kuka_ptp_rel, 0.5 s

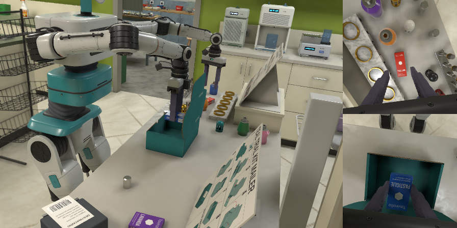R joints 103 5 -109 82 -74 76 -106, 460 20 923, -1 -1 -100, 4 100 -1, 55. L joints 98 62 -108 57 99 -82 64, 504 560 911, 0 0 -100, -94 33 0, 58. Torso joints 368. Base. Camera 764 -1118 1415, -25 89 -38, 95 30 8

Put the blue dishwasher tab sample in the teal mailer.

R: PTP_REL {A1 -1.89, A2 -9.29, A3 -0.28, A4 -10.32, A5 1.42, A6 0.24, A7 -1.52}
R: GRIP(43.8)
L: PTP_REL {A1 -0.09, A2 0.01, A3 -0.01, A4 0.00, A5 0.02, A6 0.11, A7 -0.02}
